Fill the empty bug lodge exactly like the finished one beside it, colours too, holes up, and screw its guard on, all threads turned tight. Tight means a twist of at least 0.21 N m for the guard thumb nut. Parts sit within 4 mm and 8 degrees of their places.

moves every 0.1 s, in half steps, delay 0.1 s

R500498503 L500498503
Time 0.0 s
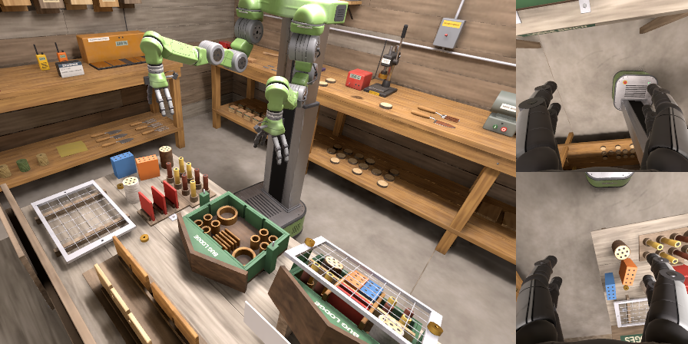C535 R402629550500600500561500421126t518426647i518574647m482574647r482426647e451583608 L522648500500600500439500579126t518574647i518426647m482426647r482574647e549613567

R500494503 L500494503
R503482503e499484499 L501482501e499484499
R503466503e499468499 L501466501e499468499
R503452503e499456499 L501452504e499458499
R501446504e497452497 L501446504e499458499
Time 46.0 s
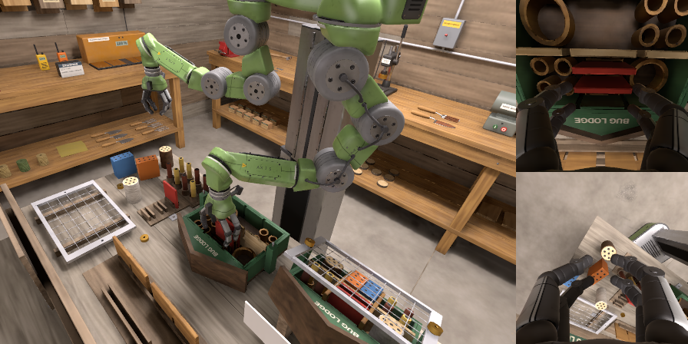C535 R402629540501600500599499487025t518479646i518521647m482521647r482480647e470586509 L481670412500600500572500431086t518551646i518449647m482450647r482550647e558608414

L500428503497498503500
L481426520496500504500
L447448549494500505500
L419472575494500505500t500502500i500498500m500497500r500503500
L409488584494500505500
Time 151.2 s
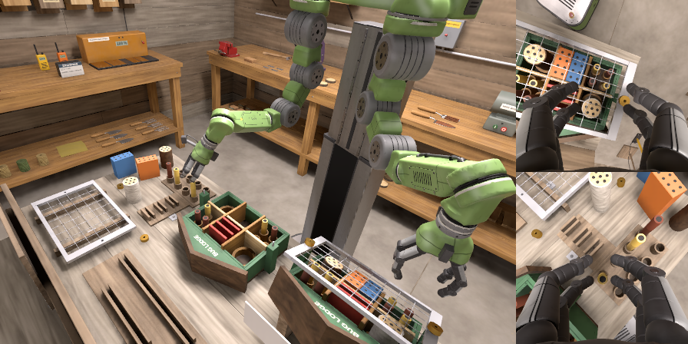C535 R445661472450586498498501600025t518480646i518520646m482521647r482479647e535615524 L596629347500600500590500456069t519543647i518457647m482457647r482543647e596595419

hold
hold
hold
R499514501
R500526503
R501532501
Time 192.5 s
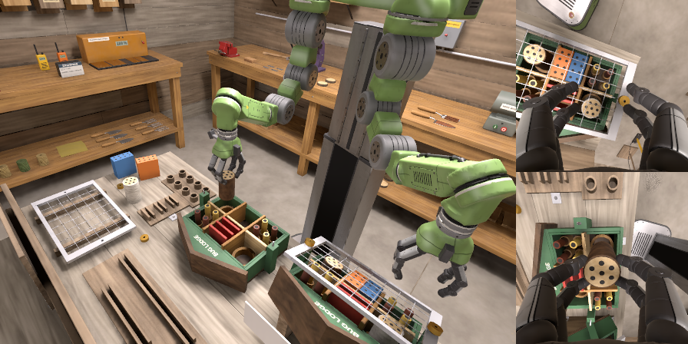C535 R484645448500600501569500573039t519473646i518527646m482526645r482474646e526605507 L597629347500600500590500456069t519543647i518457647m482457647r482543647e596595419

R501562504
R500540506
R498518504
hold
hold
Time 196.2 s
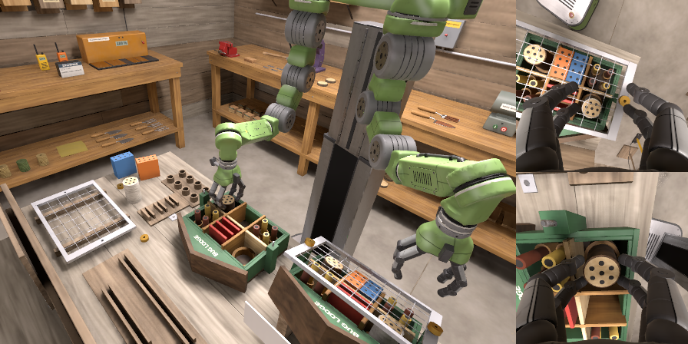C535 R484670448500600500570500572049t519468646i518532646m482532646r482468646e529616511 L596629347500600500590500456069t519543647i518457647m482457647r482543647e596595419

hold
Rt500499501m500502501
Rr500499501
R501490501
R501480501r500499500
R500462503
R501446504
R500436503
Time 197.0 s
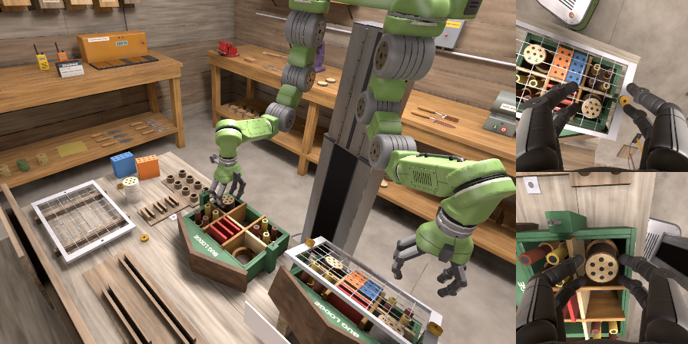C535 R484666448500600500570501572051t519466647i518533646m482534647r482466647e529615511 L596629347500600500590500456069t519543647i518457647m482457647r482543647e596595419

R500440503
R501454501501500499500
R501472501t500499500
R500486503
hold
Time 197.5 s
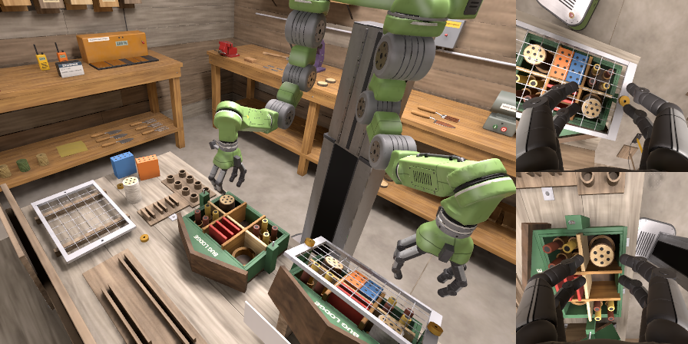C535 R484652448500600500570500572051t519466647i518533646m482534647r482466646e527611509 L596629347500600500590500456069t519543647i518457647m482457647r482543647e596595419

hold
hold
B500500501
B505498508
B515494521
B527490536
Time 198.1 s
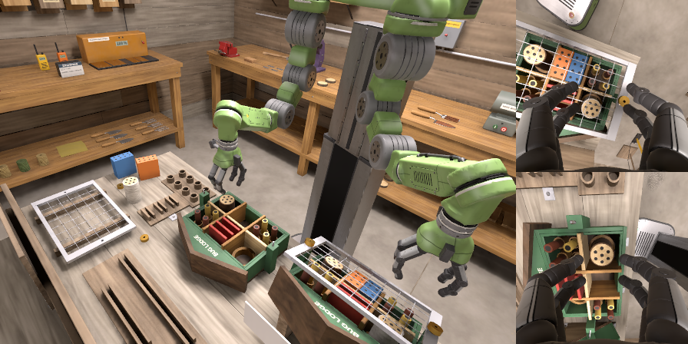C535 R484652448500600500569500572052t519466647i518533646m482534647r482466646e526611508 L597629347500600500590500457069t519543647i518457647m482457647r482543647e596595419

B536486549
B544484560
B550482568
B554481573
B554481574
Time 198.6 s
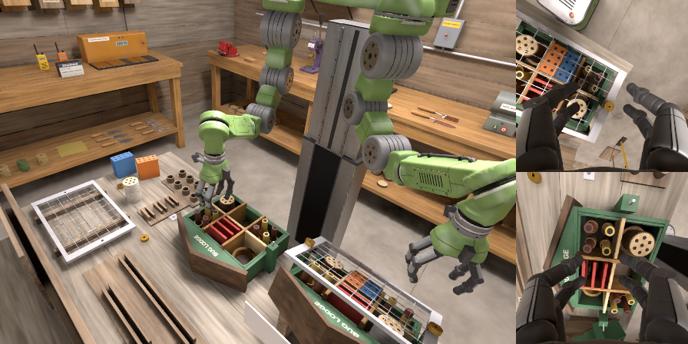C535 R475652424500600500554500584052t519466647i518533646m482534647r482466646e506611491 L605629347500600500597500475069t519543647i518457647m482457647r482543647e591595417

B552482572
B548484567
B542485558
B533488546
B524491533
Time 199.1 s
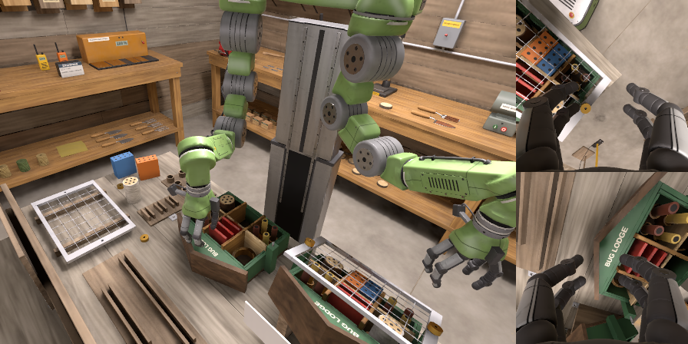C535 R470652390500600500532500595052t519466647i518533646m482534647r482466646e484611463 L616629348500600500600500500069t519543647i518457647m482457647r482543647e585595413

B513495518
hold
hold
hold
hold
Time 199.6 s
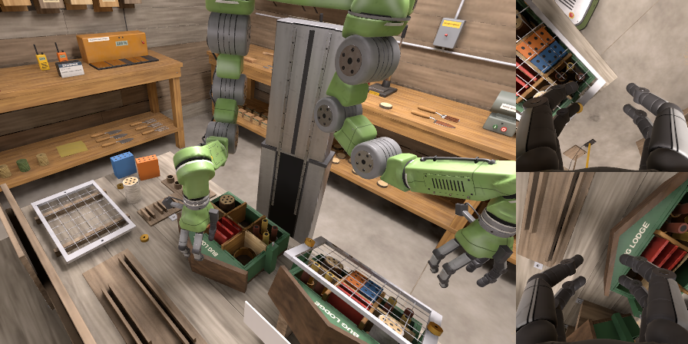C535 R471652382500600500525500597052t519466647i518533646m482534647r482466646e479611456 L619629350500600500600500506069t519543647i518457647m482457647r482543647e583595412

hold
hold
hold
hold
hold
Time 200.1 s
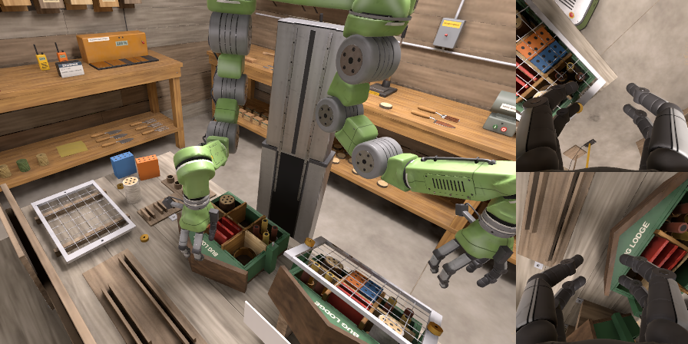C535 R471652381500600500526500597052t519466647i518533646m482534647r482466646e479611455 L619630349500600500600500506069t519543647i518457647m482457647r482543647e583595412

R491498514t500497500i500503500m500503500r500497500
R477500522500502500500t500492500i500509500m500509500r500492500
R452502536500506500500t500487500i500514501m500514500r500487501
R431502553500508500500t500484500i500517500m500517500r500483500
R415504567500510500500t500488500i500513500m500513500r500487500
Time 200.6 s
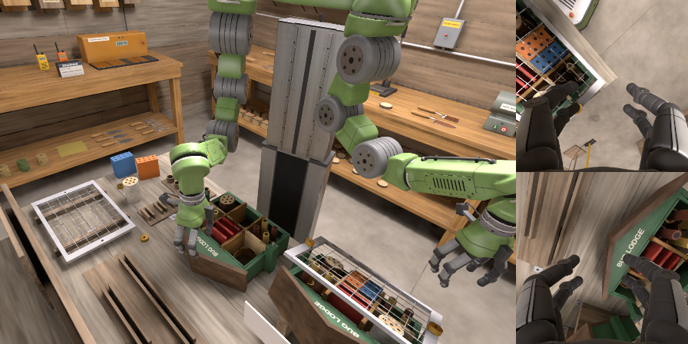C535 R466652386500600500527500596067t519458647i518541647m482541647r482459647e478611459 L619629349500600500600500506069t519543647i518457647m482457647r482543647e583595412

R405504577500512500500i500508500
R401504581500512500500
R402502583501512501500 L500498503
R403504584501512501500
R406504587501512501500
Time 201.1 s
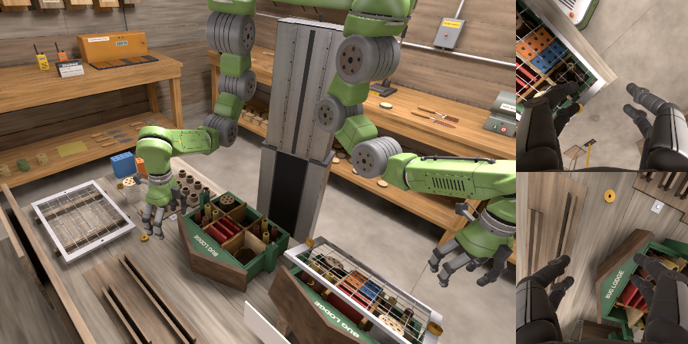C535 R441653405501600500537500593092t519446647i518554647m482554647r482446647e475612471 L619629350500600500600500506069t519543647i518457647m482457647r482543647e583595412

R407502588501512501500
R410502591501512501500
R413504597501512501500
R417502599501512501500
R420502602501512501500
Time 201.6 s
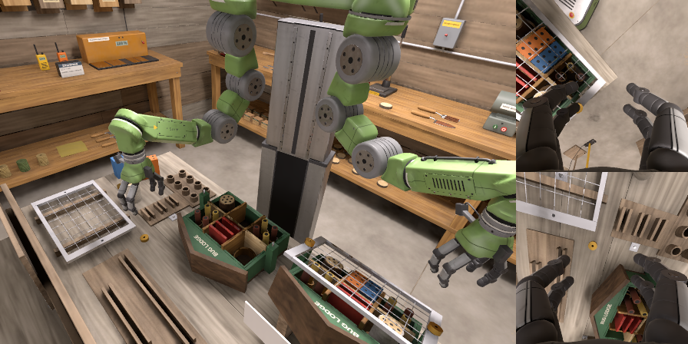C535 R418654429501600499547500588092t519446647i518554647m482554647r482446647e474612477 L619629349500600500600500506069t519543647i518457647m482457647r482543647e583595412

R421502603503512503500
R425500605503512503500
R429500606501512501500
R432500609501512501500
R433498613501512501500
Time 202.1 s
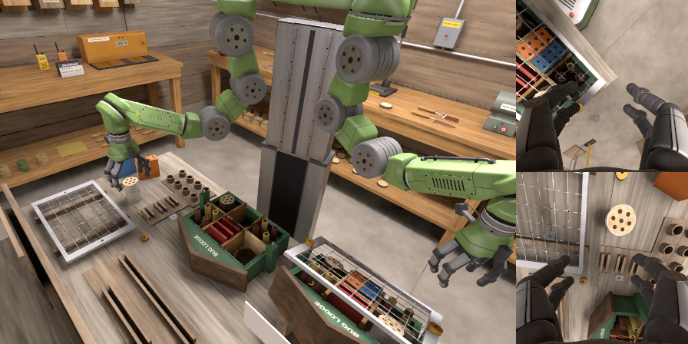C535 R398655456501600499557500582092t519446647i518554647m482554647r482446647e468610480 L619629349500600500600500506069t519543647i518457647m482457647r482543647e583595412

R436498614501512501500
R439500614501512501500
R439500614501512501500
R439498614501512501500
R440498615503512503500
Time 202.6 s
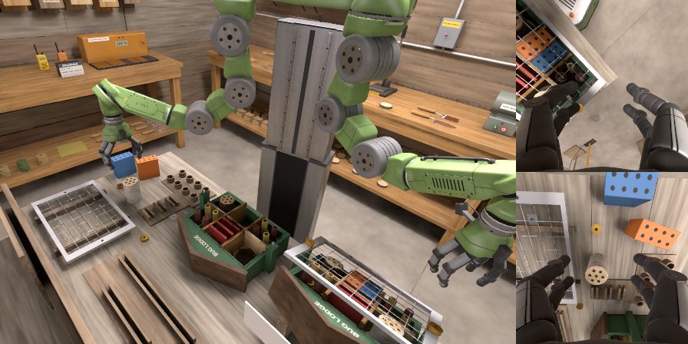C535 R381655485501600499566500575092t519446647i518554647m482554647r482446647e456608485 L619629349500600500600500506069t519543647i518457647m482457647r482543647e583595412

R442502611503512503500
R451522592501508501500
R465542568501506501500
R480544537
R492532512
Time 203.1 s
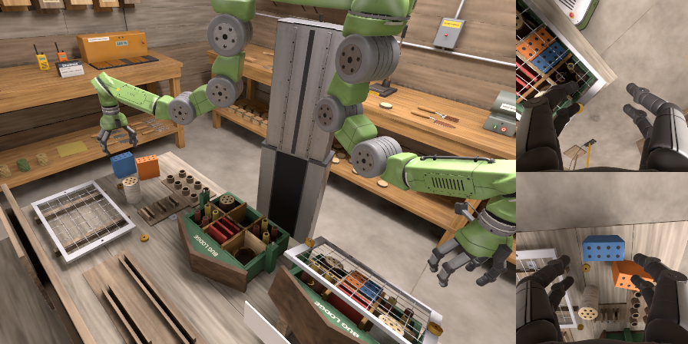C535 R368660511501600499572500569092t519446647i518554647m482554647r482446647e442605494 L618629350500600500600500506069t519543647i518457647m482457647r482543647e583594412

R499516501
hold
hold
hold
R501500501
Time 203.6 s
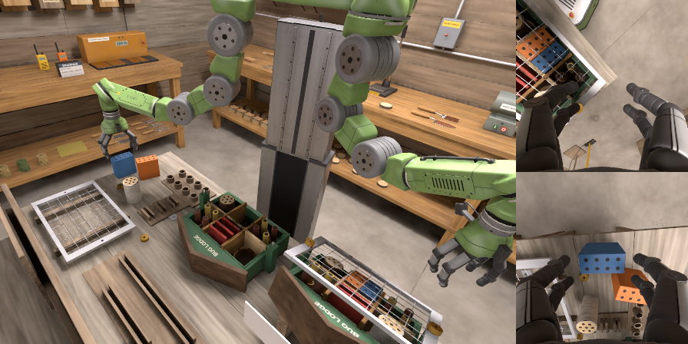C535 R367664512500600500573500569092t519446647i518554647m482554647r482446647e441605494 L619629349500600500600500506069t519543647i518457647m482457647r482543647e583595412

hold
hold
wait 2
R503498500
R504498499
hold
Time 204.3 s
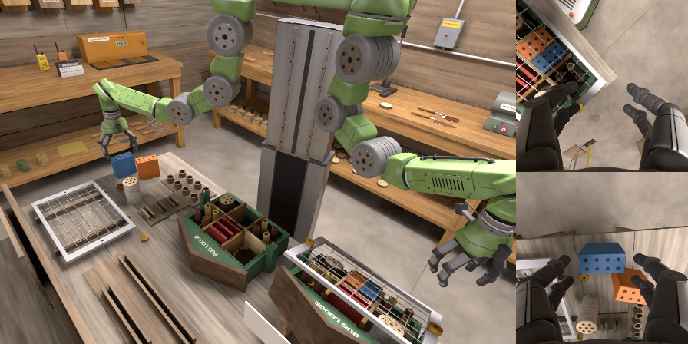C535 R367664512500600500573500569092t519446647i518554647m482554647r482446647e442606494 L618629350500600500600500506069t519543647i518457647m482457647r482543647e583595412

hold
hold
R503512500
R503526500
R506534500
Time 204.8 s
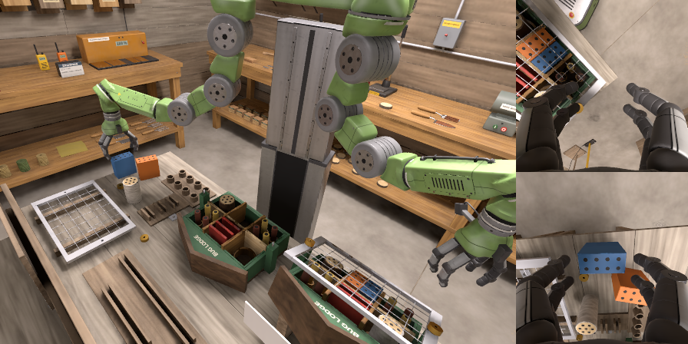C535 R367666512500600500573500569092t519446647i518554647m482554647r482446647e442606494 L619629350500600500600500506069t519543647i518457647m482457647r482543647e583595412

R503530500
R503518500500500500500
hold
hold
Rt500507500i500495500m500495500r500505500
R501500501i500490500m500490500r500511500
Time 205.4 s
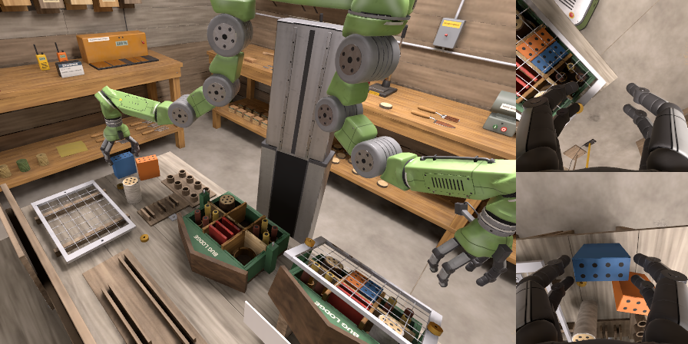C535 R367671512500600500573500569092t519446647i518554647m482554647r482446647e442607494 L618629350500600500600500506069t519543647i518457647m482457647r482543647e583595412

Ri500489500m500489500
Rt500496500i500496500m500496500r500505500
R501498501t500501500i500495500m500495500r500506500
Rt500510500i500482499m500482499r500519499
Rt500520498i500470495m500470495r500531495
Rt500520498i500468494m500468494r500534494
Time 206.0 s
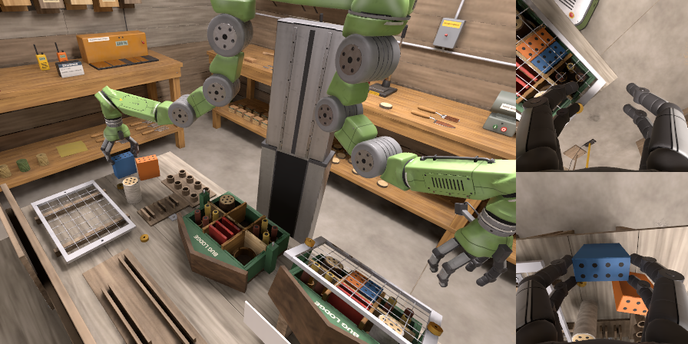C535 R368671512500600500573500569079t519452647i518547647m482547647r482452647e442607494 L618629350500600500600500506069t519543647i518457647m482457647r482543647e583595412

Ri500469495m500469495
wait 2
R501484501
R501468501
R501446501
R501426501501500499500
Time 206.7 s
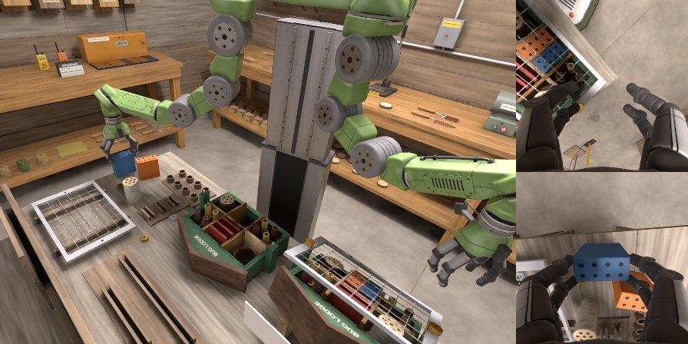C535 R367668512500600500572500569077t519452647i518545647m482545647r482453647e442607494 L618629350500600500600500506069t519543647i518457647m482457647r482543647e583595412

R501404501
R503394497
R510394485499498499500
R520402468
R538434443
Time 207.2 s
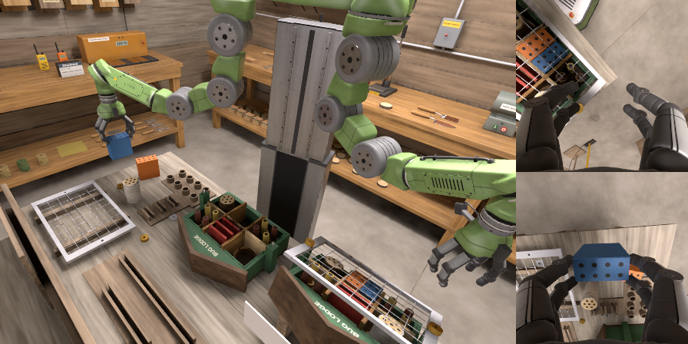C535 R368644510500600500572500569077t519452647i518545647m482545647r482453647e441599494 L618629350500600500600500506069t519543647i518457647m482457647r482543647e583595412

R551468420
R559488407
R560496406
R560500406
R560500406499498499500
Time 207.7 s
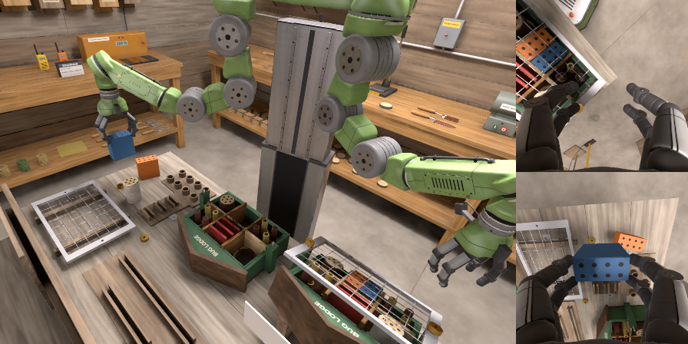C535 R380635490500600501572500570077t519452647i518545647m482545647r482453647e453598486 L619629349500600500600500506069t519543647i518457647m482457647r482543647e583595412

R560500406
R560500406
R560500406
R559500405
R559500405
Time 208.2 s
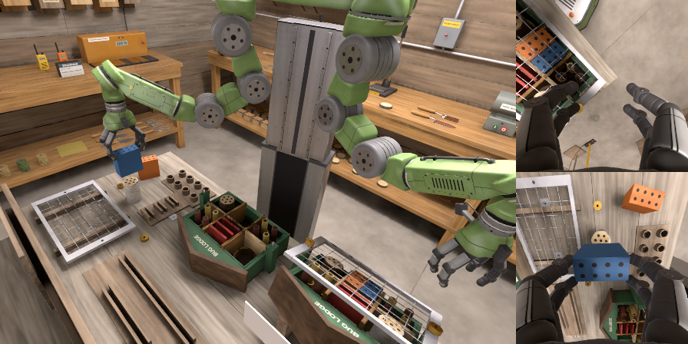C535 R396635465500600501571500570077t519452647i518545647m482545647r482453647e466600481 L619629349500600500600500506069t519543647i518457647m482457647r482543647e583595412

R560500406499498499500
R559500407
R560500406
R562500408
R566500412
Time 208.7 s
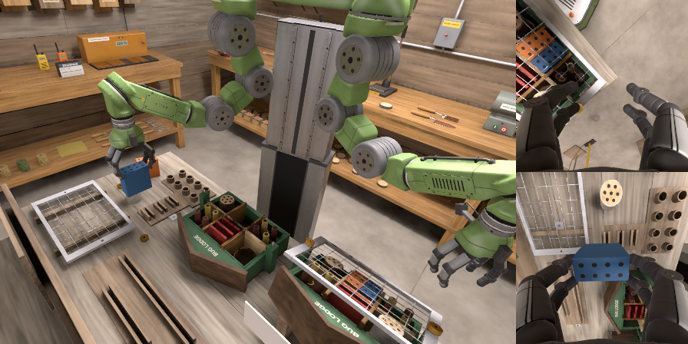C535 R411635439500600501571500571077t519452647i518545647m482545647r482453647e472601478 L619629349500600500600500506069t519543647i518457647m482457647r482543647e583595412

R574500418
R581498425499498499500
R590498438
R598498453
R605500469
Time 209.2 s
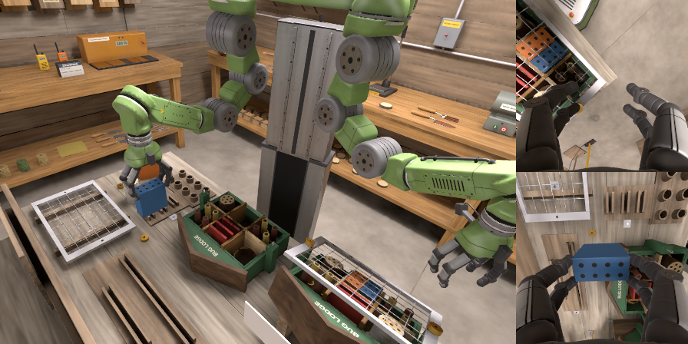C535 R431635418500600501570499571077t519452647i518545647m482545647r482453647e475600475 L619629349500600500600500506069t519543647i518457647m482457647r482543647e583595412

R608500484
R610500499499498499500
R610500513
R608500525
R606500532
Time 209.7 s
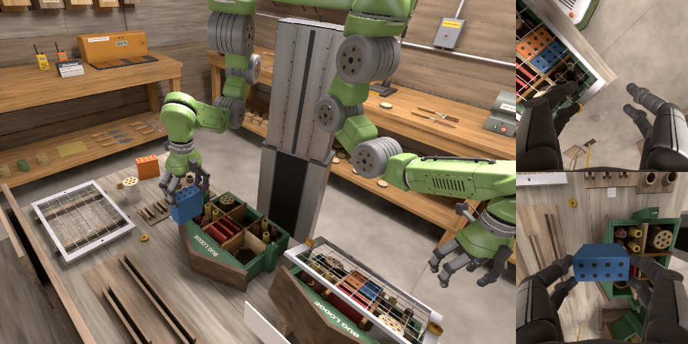C535 R460635414499600500570500572077t519452647i518545647m482545647r482453647e482601483 L619629349500600500600500506069t519543647i518457647m482457647r482543647e583595412

R605500537
R606500538
R606500541500498497500e486484540 Le500502500
R602504539e480492529
R589518535e480512513
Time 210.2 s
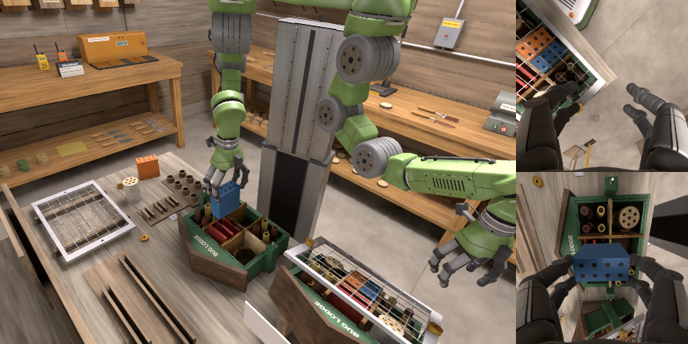C535 R488635423499600500569501572077t519452647i518545647m482545647r482453647e481600495 L619629349500600500600500506069t519543647i518457647m482457647r482543647e583595412

R573536528
R543538517e490522504
R517532506
R503518503
R500506503
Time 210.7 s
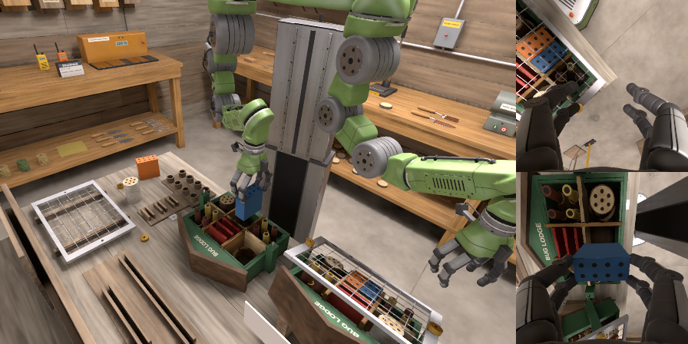C535 R504643428500600500569500572077t519452647i518545647m482545647r482453647e478604497 L619629349500600500600500506069t519543647i518457647m482457647r482543647e583595412

hold
hold
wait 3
R497500503
R496500504
hold
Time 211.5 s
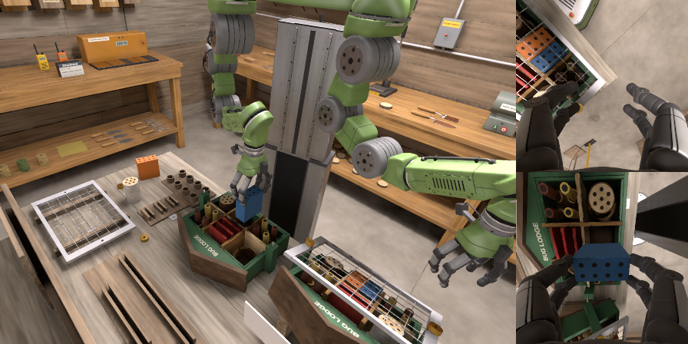C535 R503644428500600500569500572077t519452647i518545647m482545647r482453647e478605497 L619629349500600500600500506069t519543647i518457647m482457647r482543647e583595412

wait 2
R500500503
R503504503
R504508504
R503510503
R500510503
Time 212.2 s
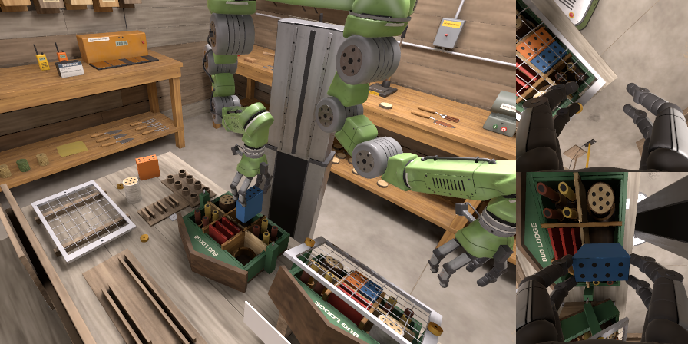C535 R504645429500600500569500572077t519452647i518545647m482545647r482453647e478605497 L619629349500600500600500506069t519543647i518457647m482457647r482543647e583595412

R500510503
R500510503
R500510503
R499510501
R500510503
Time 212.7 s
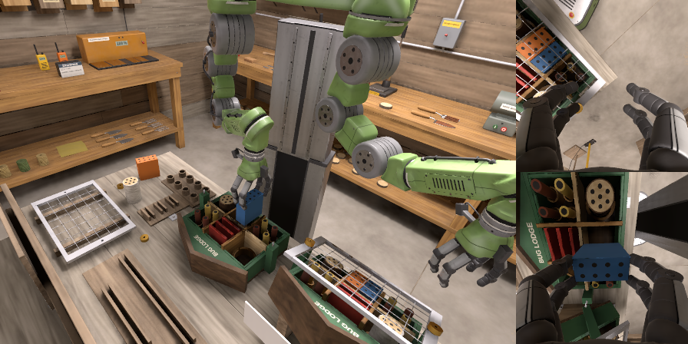C535 R504648429500600500569500572077t519452647i518545647m482545647r482453647e477607498 L619629349500600500600500506069t519543647i518457647m482457647r482543647e583595412

hold
hold
R499498501
hold
R499500501
R499510501
